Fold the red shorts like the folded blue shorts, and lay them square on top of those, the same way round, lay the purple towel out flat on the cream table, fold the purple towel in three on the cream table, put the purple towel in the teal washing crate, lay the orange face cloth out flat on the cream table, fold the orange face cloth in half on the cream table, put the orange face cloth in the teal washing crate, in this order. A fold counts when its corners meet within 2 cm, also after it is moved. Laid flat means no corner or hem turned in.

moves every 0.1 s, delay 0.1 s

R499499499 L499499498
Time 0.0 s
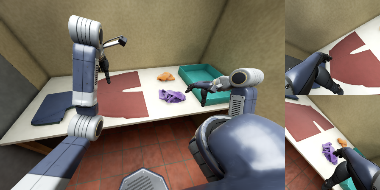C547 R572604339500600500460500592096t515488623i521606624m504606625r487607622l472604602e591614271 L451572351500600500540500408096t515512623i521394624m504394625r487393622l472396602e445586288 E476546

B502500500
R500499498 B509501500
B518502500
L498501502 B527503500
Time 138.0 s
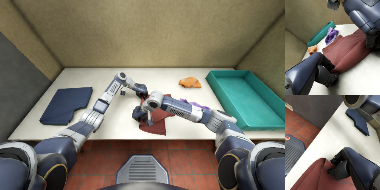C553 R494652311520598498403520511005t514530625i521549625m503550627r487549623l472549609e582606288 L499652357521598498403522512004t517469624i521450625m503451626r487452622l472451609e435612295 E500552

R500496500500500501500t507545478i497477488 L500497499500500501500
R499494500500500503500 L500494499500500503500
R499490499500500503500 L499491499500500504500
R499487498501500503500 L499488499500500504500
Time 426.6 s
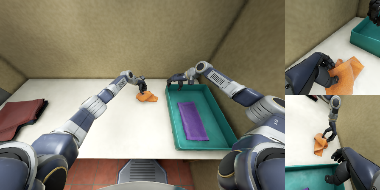C553 R554635367500600500416500555057t515511624i521583625m504582625r487583621l472586609e605577283 L500661380527591468456482412029t515475624i521431625m504432625r487432622l472429609e438599304 E500552

L498499497t500496500i500505500m500505500r500506500l500505500
L498499497t500496500i500505500m500505500r500506500l500506500
L498498496t500496500i500505500m500505500r500506499l501506500
L497498496t500496500i500506500m500505500r500506499l501506500e497498501
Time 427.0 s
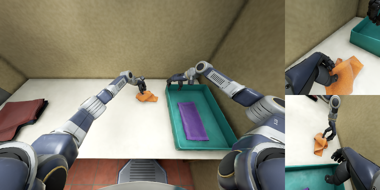C553 R554635367500600500416500555057t515511624i521583625m504582625r487583621l472586609e605577283 L499661380527591468456482412018t515470624i521438626m504438625r487439622l472435609e437600304 E500552

Lt500496500i500506500m500505500r500506500l500506500e498497502
L498498498t500496500i500506500m500505500l500506500
L498499497t499496500i500506500m500506500r500505500l500506500
R499499499 L498499497t499496500i500506500m500506500r500506500l500506500
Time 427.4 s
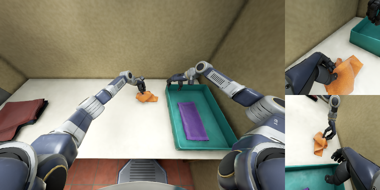C553 R554635367500600500416500555057t515511624i521583625m504582625r487583621l472586609e605577283 L499660379527591468456482412007t516466624i521444626m504444626r487445622l472443610e436600304 E500552

L498499497t500495500i500506499m500506500r500506500l500506500
Lt500495500i500507498m500506499r500505500l500506500
Lt500493499m500506499
Lt500495499i499504499m500502499
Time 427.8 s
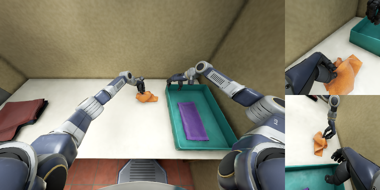C553 R554635367500600500416500555057t515511624i521583625m504582625r487583621l472586609e605577283 L498660378527591468456482412000t515464625i522449626m504450626r487452622l472450610e435600304 E500552

Lt501482493i498510496m500505497
Lt504468486i497517493m501509495
Lt506458477i497523488m501512493
hold
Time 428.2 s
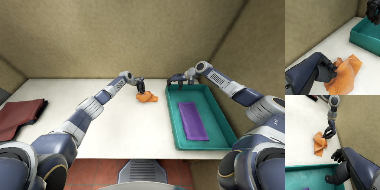C553 R554635367500600500416500555057t515511624i521583625m504582625r487583621l472586609e605577283 L498660378527591468456482412000t516461624i524450626m505451626r487453622l472451610e435600304 E500552

Li494521489
Lt505462479i496522489
hold
L499496497
L498493496502500500500m498513493
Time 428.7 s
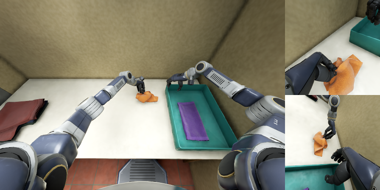C553 R554635367500600500416500555057t515511624i521583625m504582625r487583621l472586609e605577283 L498660378527591468456482412000t515459624i522450626m507450626r487453622l472451610e435600304 E500552

L498490495503499501500
L498486495504498502500i497523488
L498484494505498503500
L497484494505499503500
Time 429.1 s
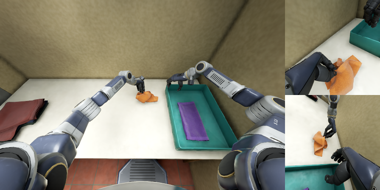C553 R554635367500600500416500555057t515511624i521583625m504582625r487583621l472586609e605577283 L498655377526593474458486410000t515459624i522450626m506450626r487453622l472451610e429602302 E500552

L498487495504499502500
L499490496503499501500
L499494497
hold
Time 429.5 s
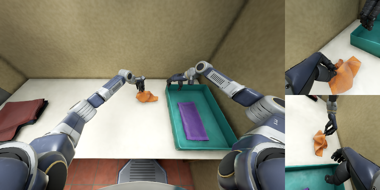C553 R554635367500600500416500555057t515511624i521583625m504582625r487583621l472586609e605577283 L497650376523595479460490409000t515459624i522449626m506450626r487453622l472451610e426602301 E500552

hold
hold
hold
L499497496501500500500
L498494494501499501500
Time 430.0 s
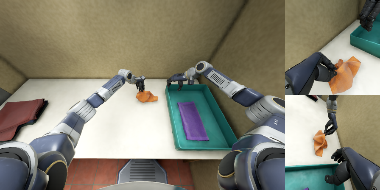C553 R554635367500600500416500555057t515511624i521583625m504582625r487583621l472586609e605577283 L497650375523595480460490409000t515459624i522449626m506450626r487453622l472451610e425602300 E500552

L497492492
L497490489501499501500
L496489486502498501500e489500496
L495487484502498502500
